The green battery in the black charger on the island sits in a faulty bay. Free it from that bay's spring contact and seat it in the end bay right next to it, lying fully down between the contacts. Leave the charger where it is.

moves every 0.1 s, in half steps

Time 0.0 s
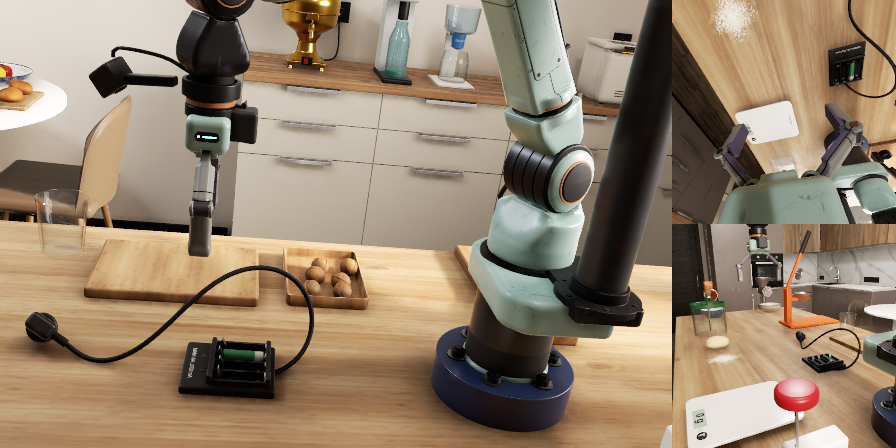C522 R476566393500600500489500599092e531497428

R500500500500500500460
R502508514500500500460
R505520537500502500460
R509534566
R514548589500502500460
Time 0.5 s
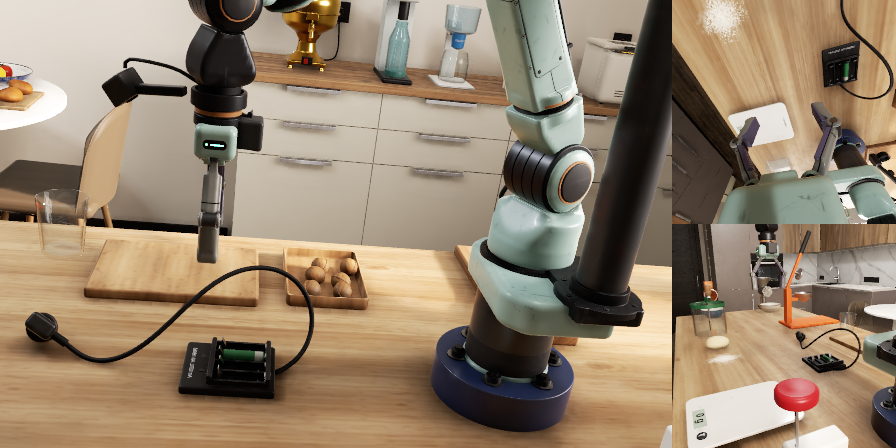C522 R477570401500600500490500599059e532496430

R517558601500502500460
R516564605500504500467
R515570603
R515574599500502502500
R516582593500502502500
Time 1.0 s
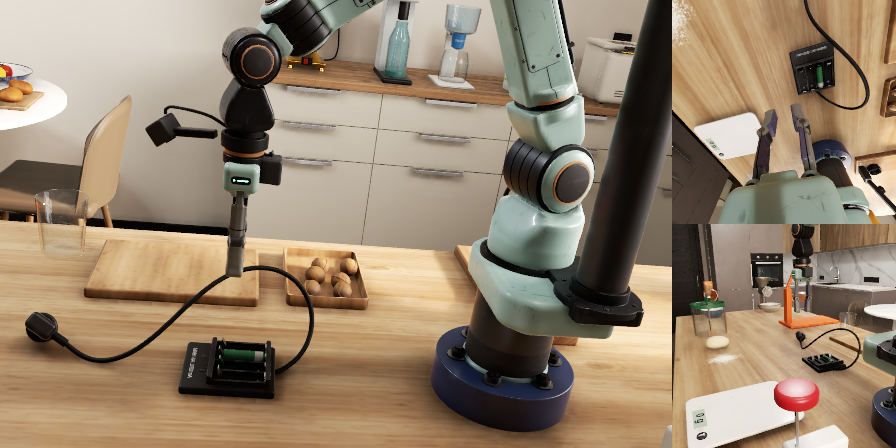C522 R480586424499600499491501600020e533494436

R515586587
R512594578502504500500
R511600570
R509602556500504500500
R507598541
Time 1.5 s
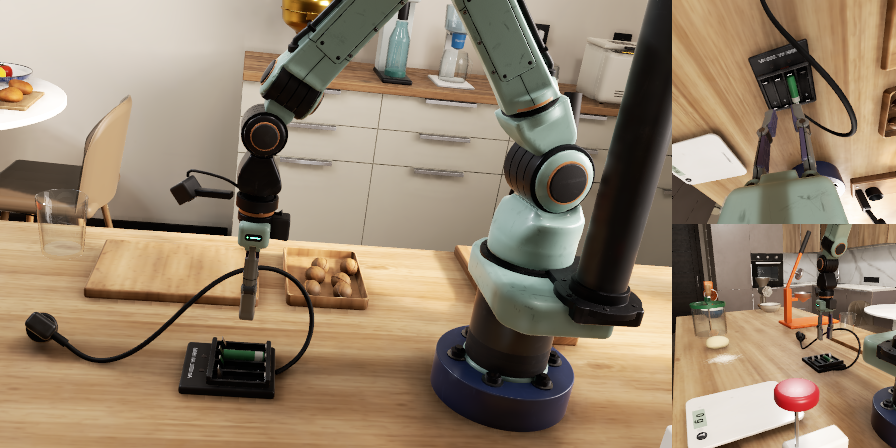C522 R482608440499600500494500600020e522500438

R505584525500504502500
R502568512
R501542504
R500520502
R500506500
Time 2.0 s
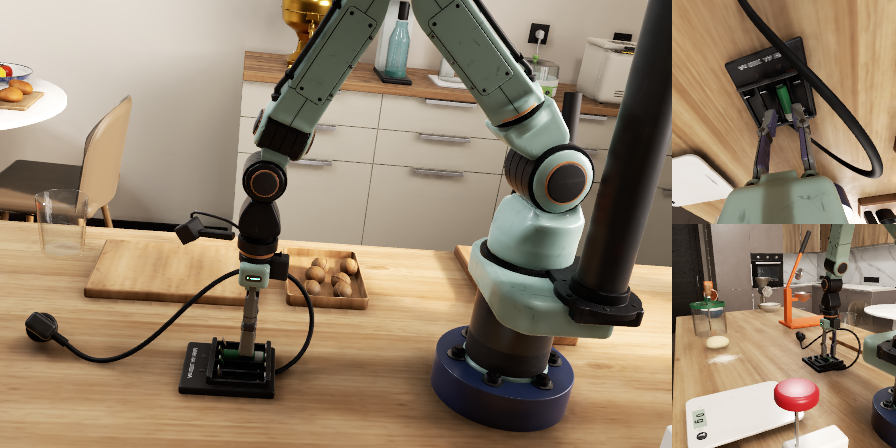C522 R483619443498600500495500600020e512508437

hold
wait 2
R498500502
R494500503500502498500
R491502505
R489504507
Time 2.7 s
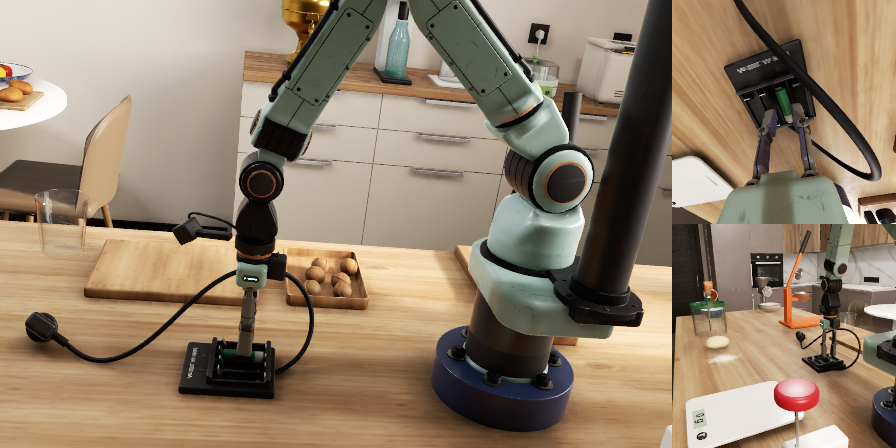C522 R482620443499600500496500600020e511508438

R491506505500502500500
R496508503
R498510500
R500510500
R500512500
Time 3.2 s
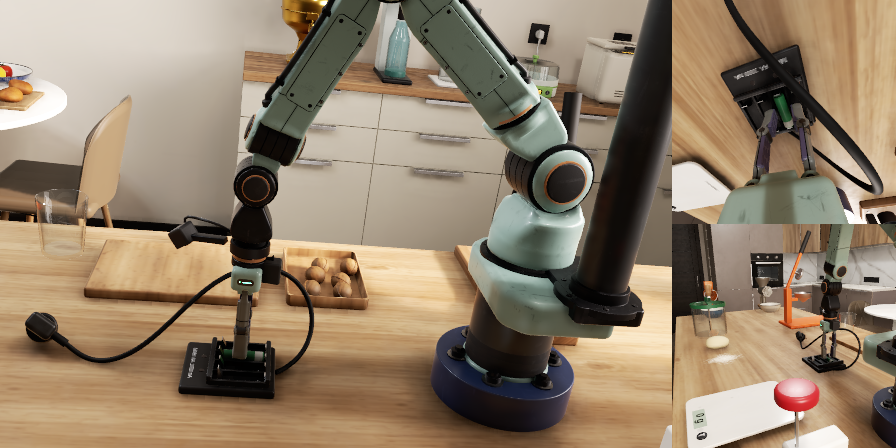C522 R481622444499600500497500600020e509510438

R500512500
R500512500
R500510500
R500500500
hold
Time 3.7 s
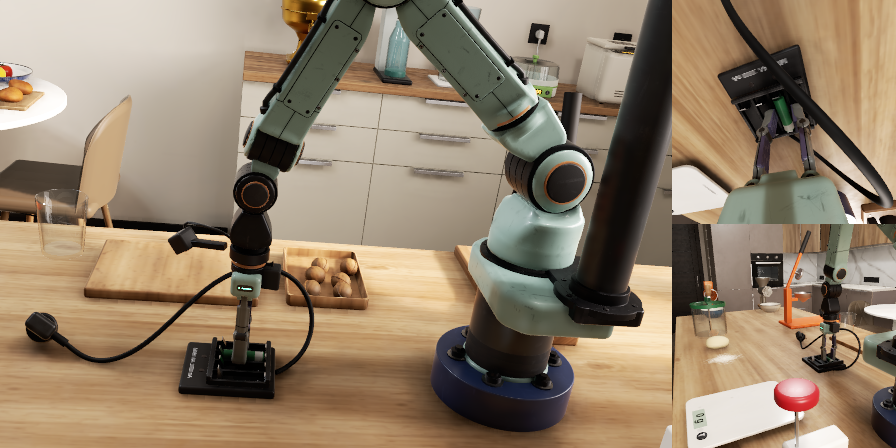C522 R481623444499600500497500600020e508511438

hold
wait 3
R500500500500500500480
hold
hold
hold
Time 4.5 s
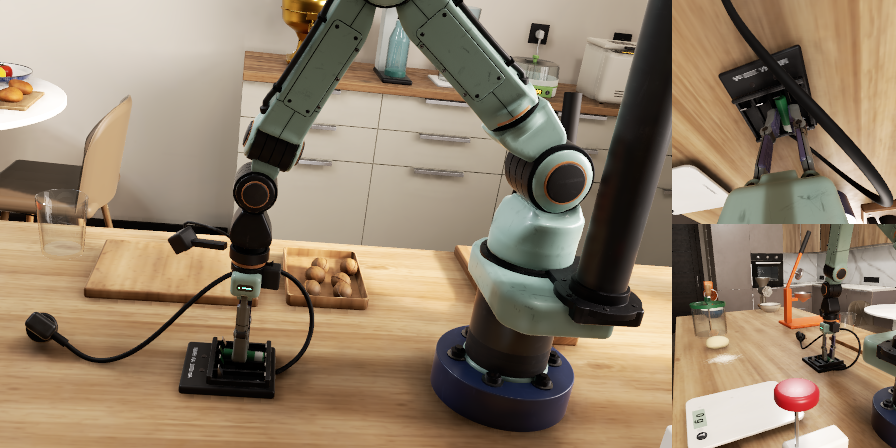C522 R481623444499600500497500600012e508511438

hold
hold
hold
R502498500499500504500
R502496500500500512500
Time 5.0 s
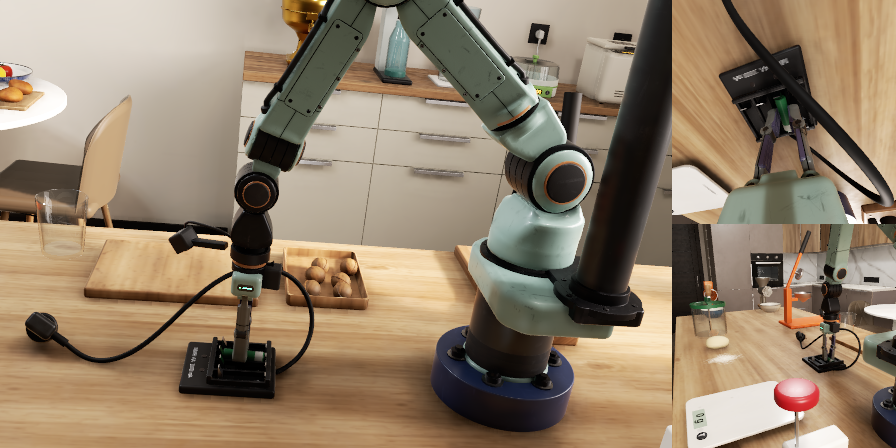C522 R481623444498600500497500600012e509511438

R504492501499500520500
R504492501501500524500
R504490501499500526500
R504490501499500526500
R504490501499500520500
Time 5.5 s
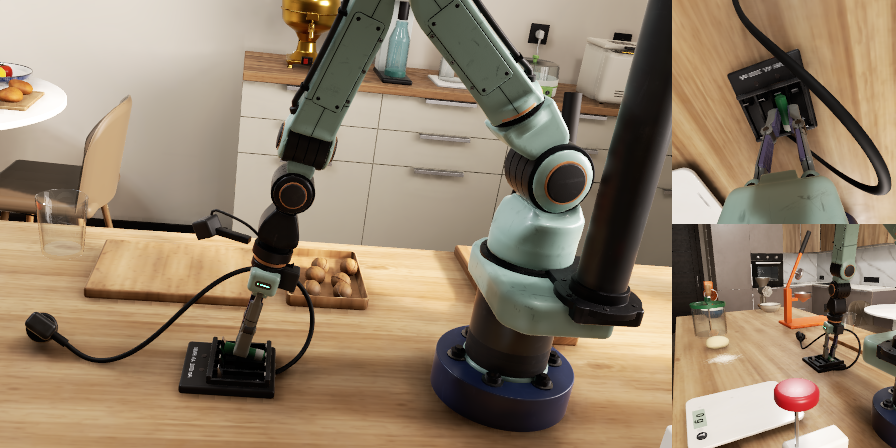C522 R482621444478598499497500600011e512508438

R502490500500500512500
R500488500
R498486500
hold
R500494500
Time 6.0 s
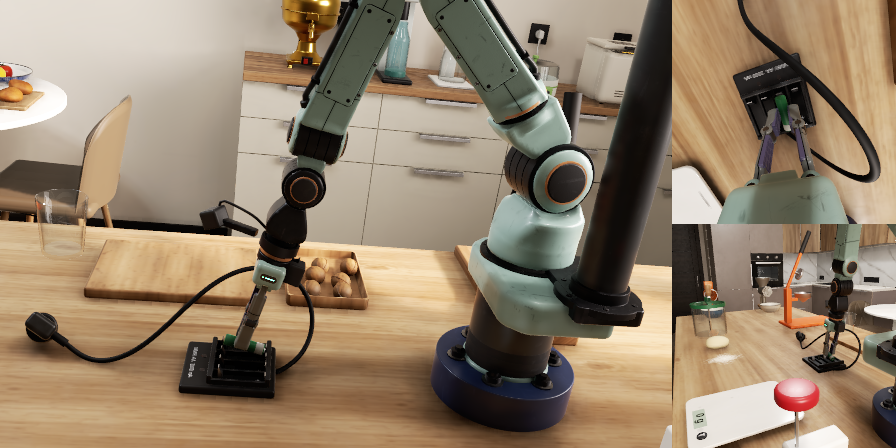C522 R482619444475597499497500600011e514506438

hold
hold
hold
R499498508503498504500
R500496516505496507500
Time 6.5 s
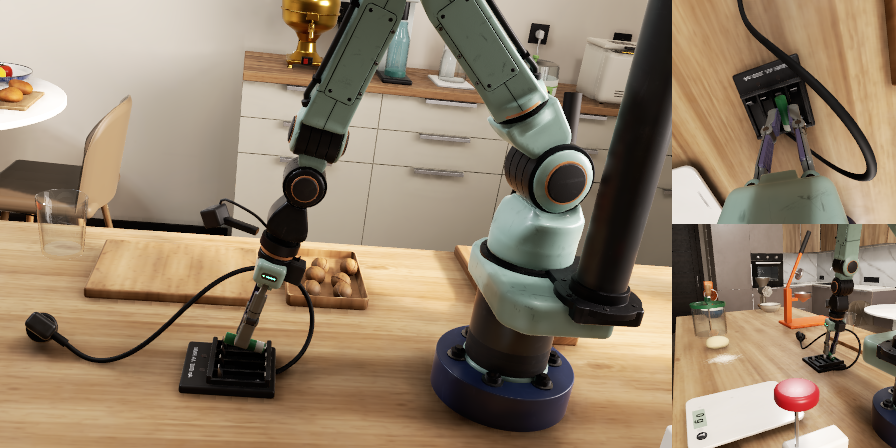C522 R482618445474597500496499600011e514505438

R499496524507494509500
R501496524507494509500
R500500518505494509500
R501504510503498508500
R501510506
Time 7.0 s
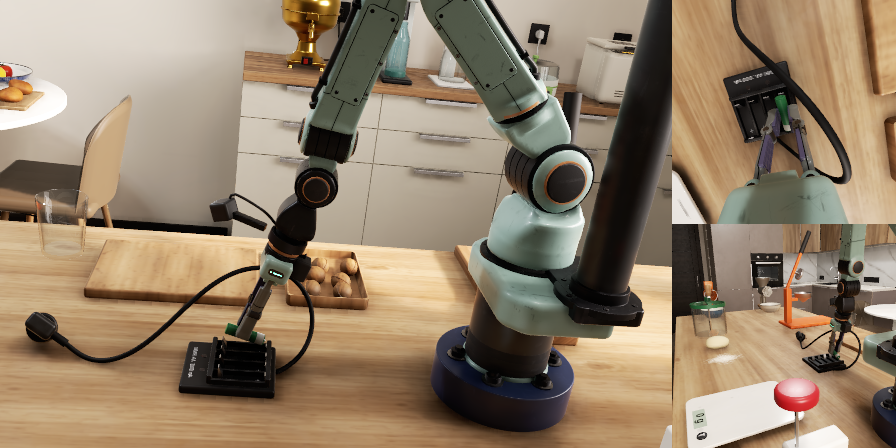C522 R482618449467595503493495600011e514505439

R502512502
R500512500
R500512500500500498500
R498510500501500492500
R498508500500500484500
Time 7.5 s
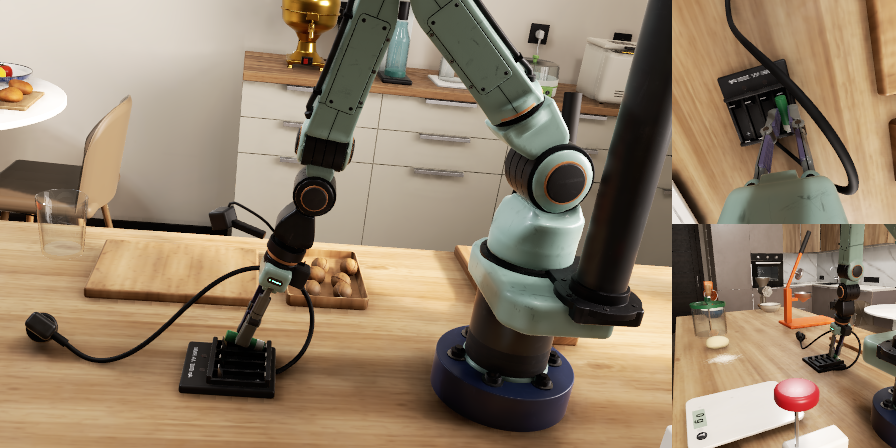C522 R482621449470595503493495600011e512507439

R498506500501500476500
R496506499501500474500
R494508499502500472500
R494508499501500474500
R496506499502500482500
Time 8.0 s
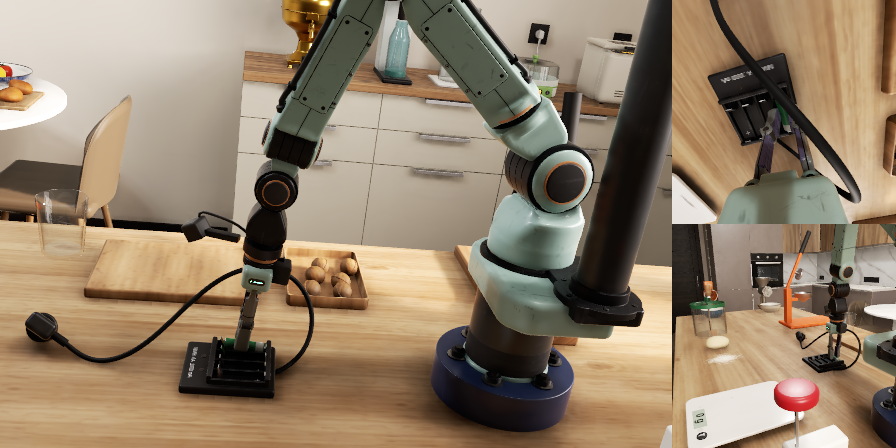C522 R481622449490599504492495600011e510509438

hold
hold
hold
R500500500500500500510
R500500500500500500507
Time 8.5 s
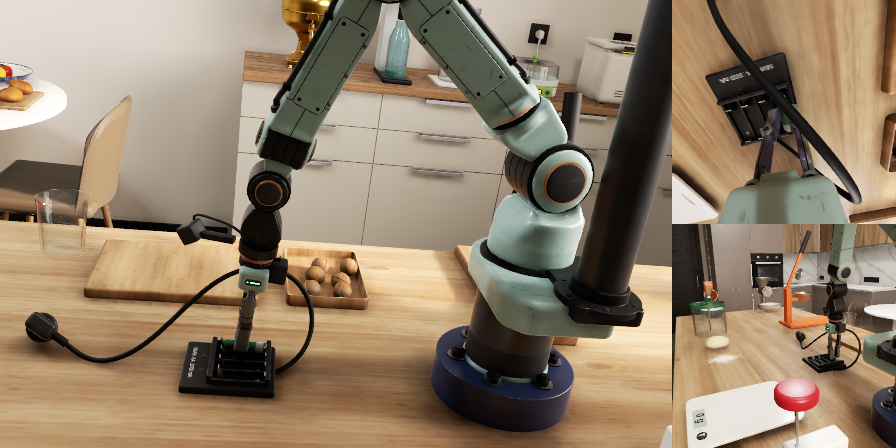C522 R481623449492600505492494600011e509510438

hold
hold
R500500502500500498500
R494492501499500492500
R492484499500500486500
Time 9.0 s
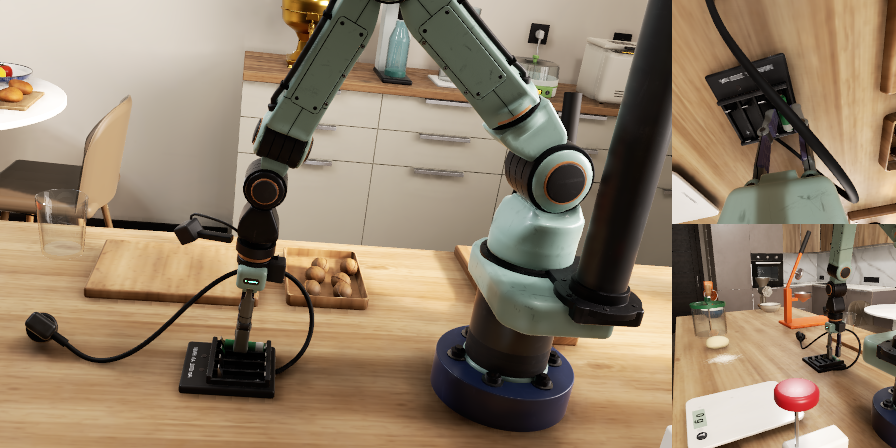C522 R480622449495600505492495600018e509510438

R499482490498500488500
R511486481493500491500
R515496480492500497500
R514502486492500499500
R509510491
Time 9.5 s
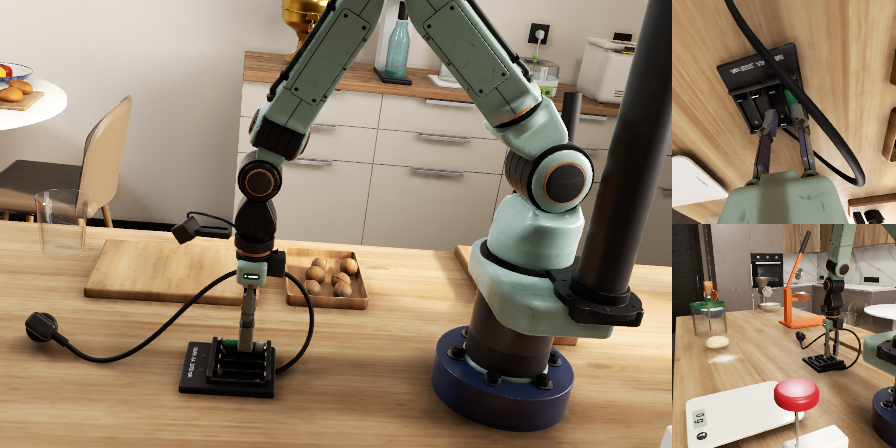C522 R482620446499600500491500600018e511509439

R504514497
hold
hold
hold
hold
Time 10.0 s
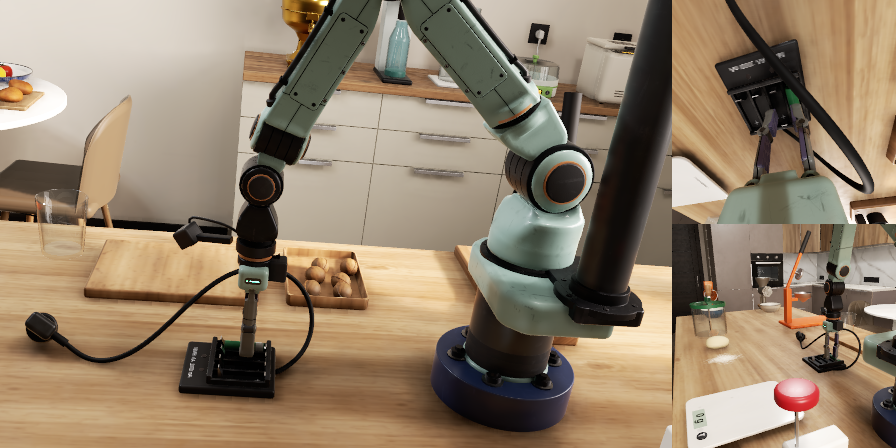C522 R483621445500600500491500600018e510509439

R500494500
R500482498500500500510
R501466492
R500450482500500500540
R502436472500500500537
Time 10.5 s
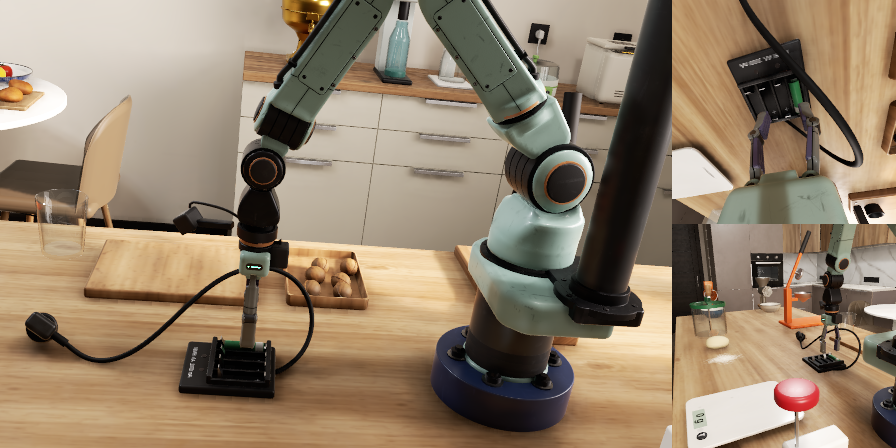C522 R483615443499600500492500600047e514506439

R503428464500500500540
R503426462500500500535
R503432466
R501446474
R502462482
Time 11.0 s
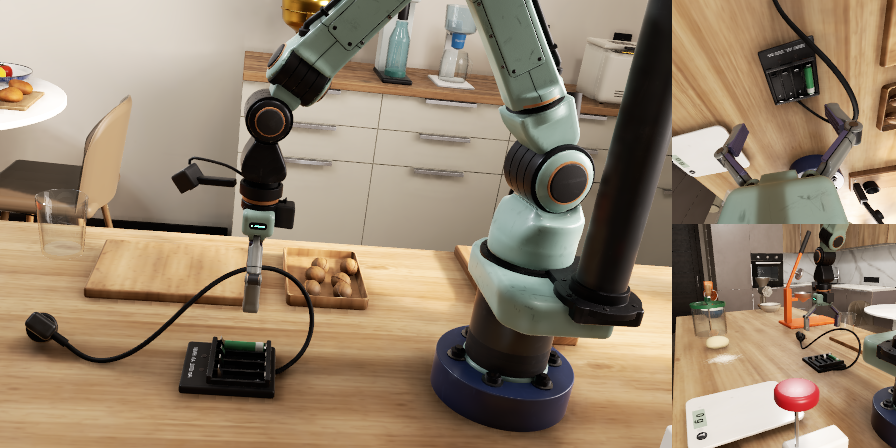C522 R483600436499600500491500600091e526497438

R501478492
hold
hold
hold
hold
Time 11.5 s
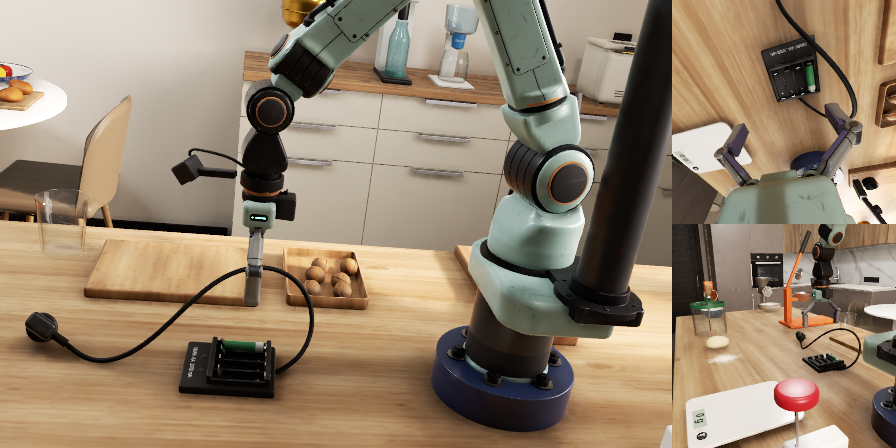C522 R483598435499600500491500600091e528496438

hold
hold
hold
hold
hold
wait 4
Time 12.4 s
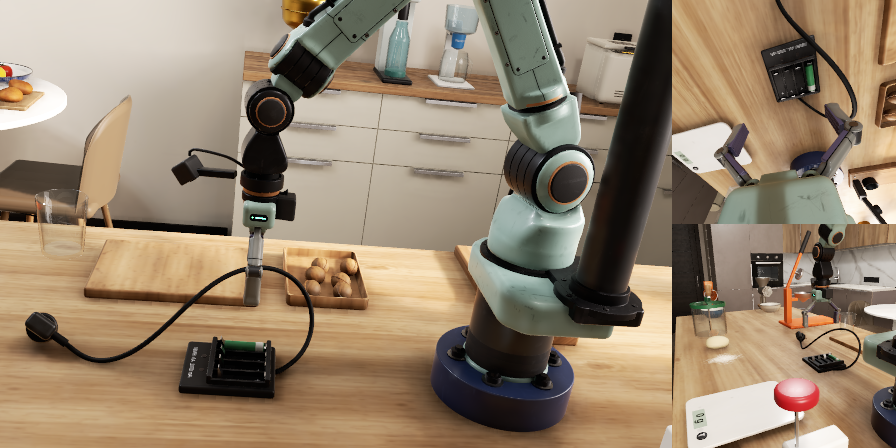C522 R483598435499600500491500600091e528496438

hold
hold
hold
hold
hold
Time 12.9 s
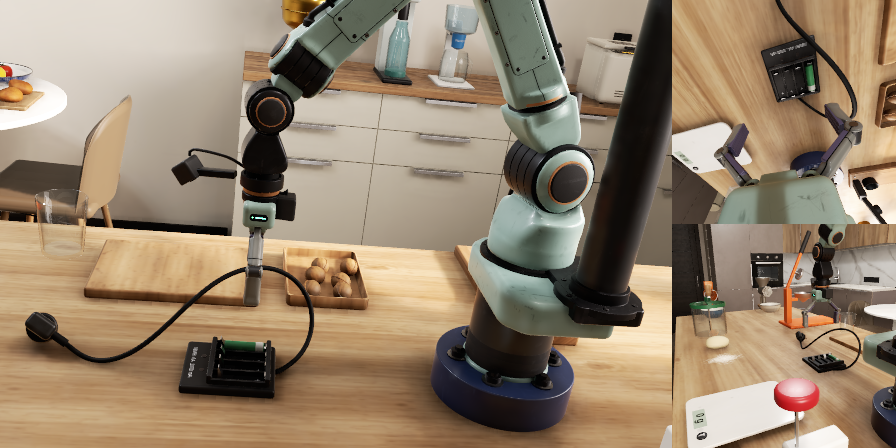C522 R483598435499600500491500600091e528496438

done
